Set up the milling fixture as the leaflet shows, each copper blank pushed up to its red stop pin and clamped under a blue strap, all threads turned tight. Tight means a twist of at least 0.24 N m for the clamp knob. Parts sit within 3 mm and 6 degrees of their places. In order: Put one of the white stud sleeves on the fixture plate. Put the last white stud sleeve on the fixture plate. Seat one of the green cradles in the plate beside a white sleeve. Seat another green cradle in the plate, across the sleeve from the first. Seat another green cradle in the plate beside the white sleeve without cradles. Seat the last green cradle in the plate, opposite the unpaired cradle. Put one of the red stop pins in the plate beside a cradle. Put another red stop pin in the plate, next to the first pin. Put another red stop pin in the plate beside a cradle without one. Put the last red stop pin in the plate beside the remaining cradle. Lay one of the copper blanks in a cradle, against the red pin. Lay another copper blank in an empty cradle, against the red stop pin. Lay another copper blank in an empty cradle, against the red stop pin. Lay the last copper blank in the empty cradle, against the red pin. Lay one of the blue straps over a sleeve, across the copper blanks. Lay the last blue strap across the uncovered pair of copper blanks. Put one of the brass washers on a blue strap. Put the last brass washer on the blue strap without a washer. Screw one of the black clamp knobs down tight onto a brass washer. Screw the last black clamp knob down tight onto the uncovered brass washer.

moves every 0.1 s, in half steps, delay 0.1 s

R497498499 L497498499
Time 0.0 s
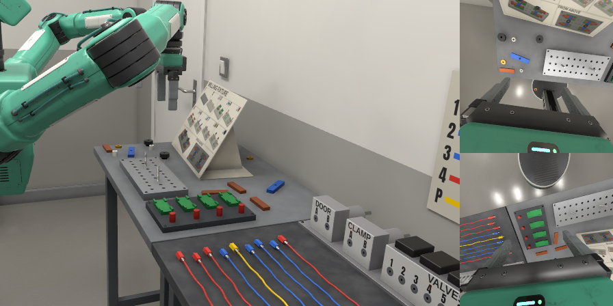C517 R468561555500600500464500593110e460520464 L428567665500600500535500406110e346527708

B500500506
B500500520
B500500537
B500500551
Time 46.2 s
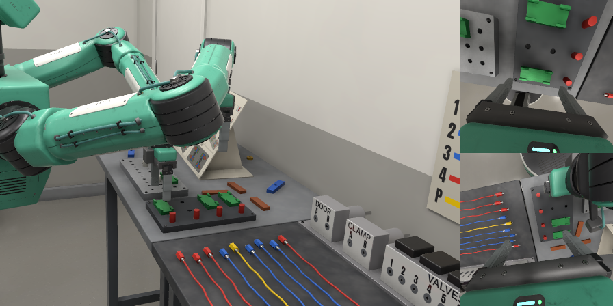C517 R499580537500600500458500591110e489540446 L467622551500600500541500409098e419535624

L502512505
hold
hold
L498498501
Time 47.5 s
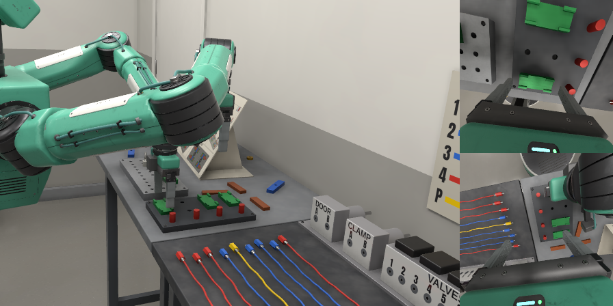C517 R499580537500600500458500591110e489540446 L468625552500600500541500409098e419536624

L496528500
L496524500
L496512500
hold
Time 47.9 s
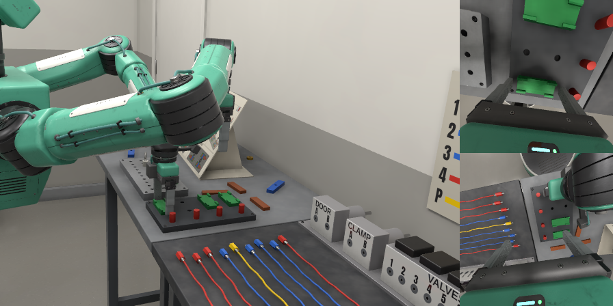C517 R499581537500600500458500591110e489540446 L467630552500600500541500409098e420539623

hold
L496498502499500498470
hold
hold
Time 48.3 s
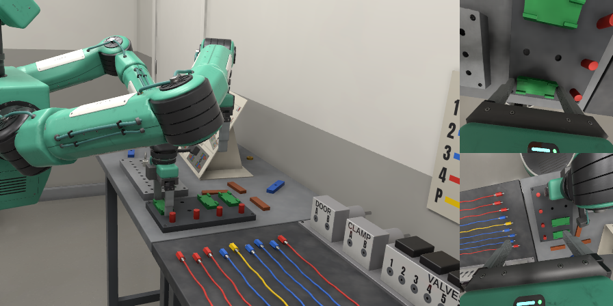C517 R499580537500600500458500591110e489540446 L467630552500600500541500409080e420539624

L497498499
hold
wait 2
L498474501
L496446502
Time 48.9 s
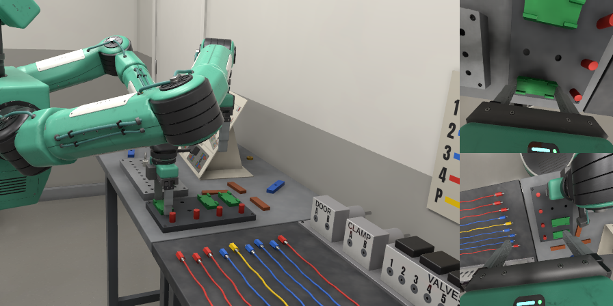C517 R499581537500600500458500591110e489540446 L467630552500600500541500409079e420538624

L495426509e482462508
L490418517e477458517
L481426541e467464539
L472442565e459472557
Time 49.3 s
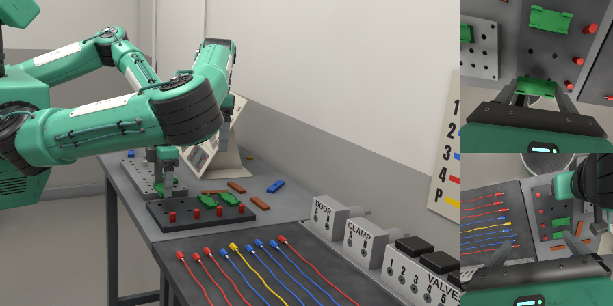C517 R499580537500600500458500591110e489540446 L466614554501600500541499409079e414529629

L466466582e453480568
L462486589
R497498499 L459496590501500502500
L460498589
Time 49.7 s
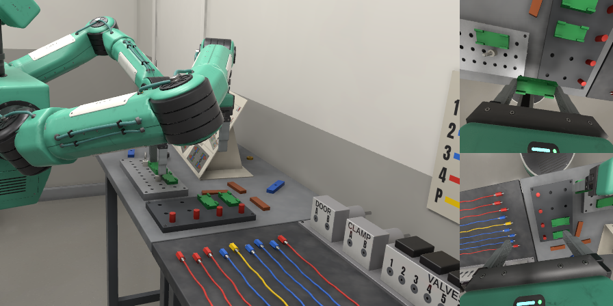C517 R499580537500600500458500591110e489540446 L460608570501600500541499409079e405526641

L461502591e446502565
L461510587e444504562
L468526571e461516550
L476544550e480526535
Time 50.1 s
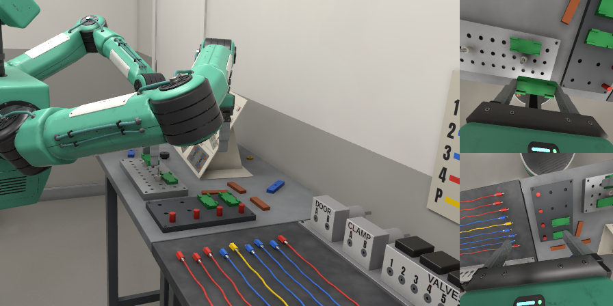C517 R499581537500600500458500591110e489540446 L452609590500600500541500409079e393526656

L487552525e499526518
L495548509e511526504
L498536501e513520499
L497524499
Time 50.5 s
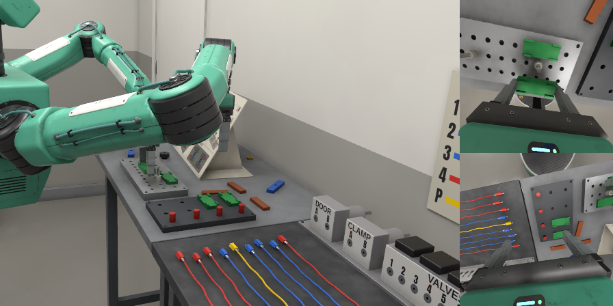C517 R500581537500600500458500591110e489540446 L449621597500600500541500409079e391532661

L497510499
hold
hold
hold
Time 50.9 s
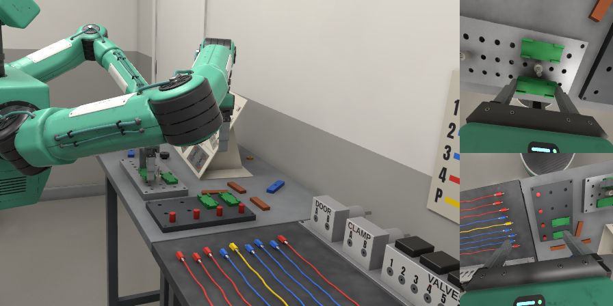C517 R499580537500600500458500591110e489540446 L449624596500600500541500409079e392533661

hold
L496498502
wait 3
L498500501
L498504501
L496508502
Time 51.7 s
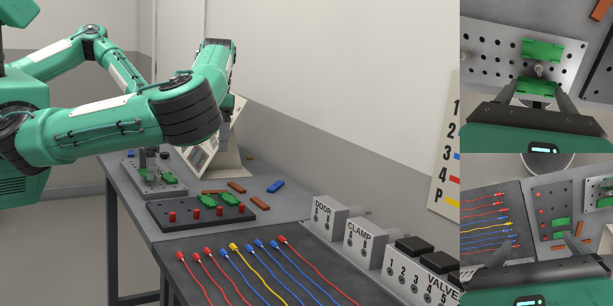C517 R499580537500600500458500591110e489540446 L449624597500600500541500409079e392533661

L497508503
L497508503
L496508502
L498508501
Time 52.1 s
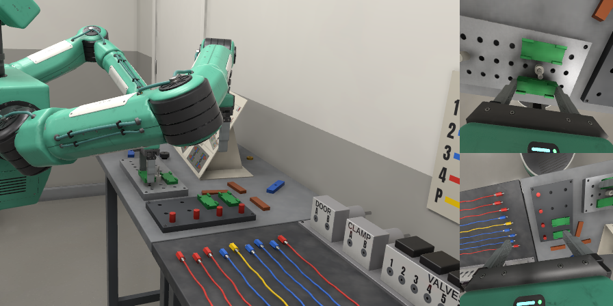C517 R499580537500600500458500591110e489540446 L449626597500600500541500409079e392535661

L498508501
L497508499
L496508500
L496506502
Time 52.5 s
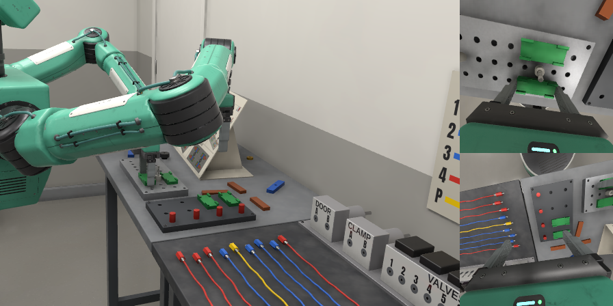C517 R499580537500600500458500591110e489540446 L449628597500600500541500409079e393535661

hold
hold
L498498501500500500500
hold
hold
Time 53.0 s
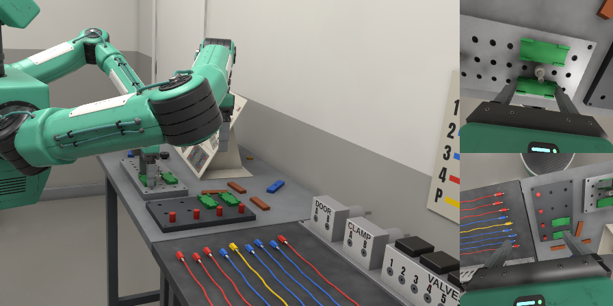C517 R499581537500600500458500591110e489540446 L449629597500600500541500409079e393536662

hold
L496498500500500500513
hold
L497498499
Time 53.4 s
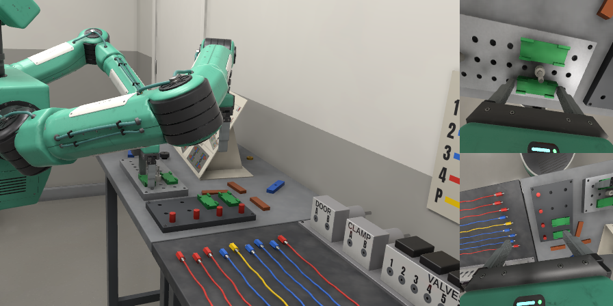C517 R499580537500600500458500591110e489540446 L449629597500600500541500409092e393536662

hold
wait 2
R477498486
R456498469
R443498459
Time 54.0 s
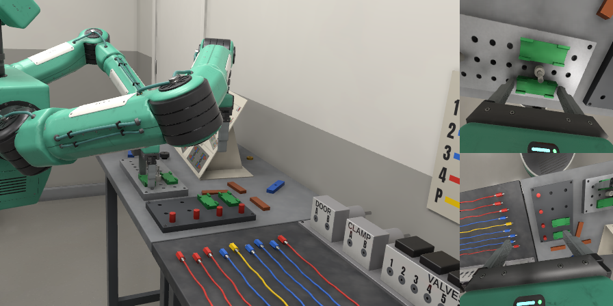C517 R496581535500600500458500591110e487541442 L449629597500600500541500409092e393536661

R440498458
R448498466
R461498476e487502480 L499496503
R479498487e492498491 L499476503
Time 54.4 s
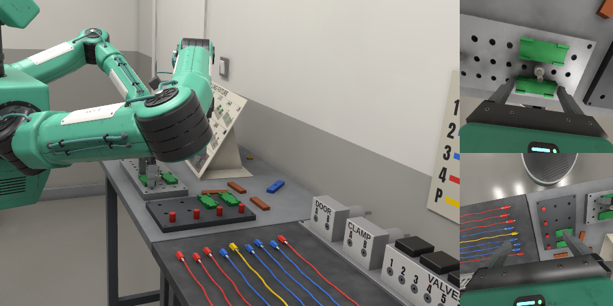C517 R485581526500600500458500591110e484544435 L449629597500600500541500409092e393536662

R491498495 L499450498
L507432490
L521428482500500500506
L541444465e529478461
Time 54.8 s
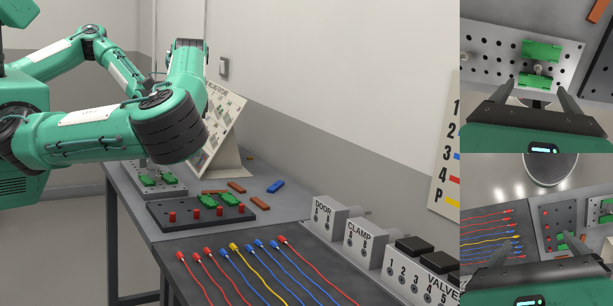C517 R484581525500600500458500591110e483544434 L450620596500600500541500409092e391532661

R498498501499500498500 L561462449e550488445
L570482441e562506438
L572494440500498500500e563516435
L572498440e562520432
